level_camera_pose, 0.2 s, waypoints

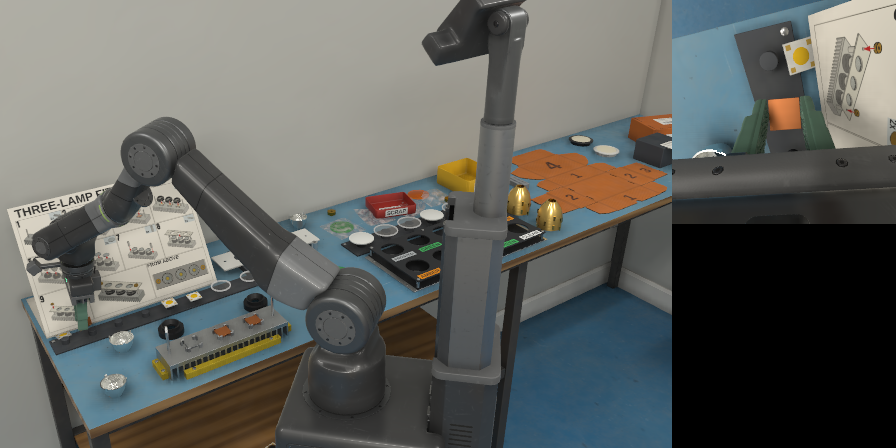R -573 928 1337, -9 99 -4, -45 0 90, 29. Base. Camera 975, 0 46 89, 100 1 0
R357732584491599496455500590029 B500500500

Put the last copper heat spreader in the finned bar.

R357731584491599496455500589023
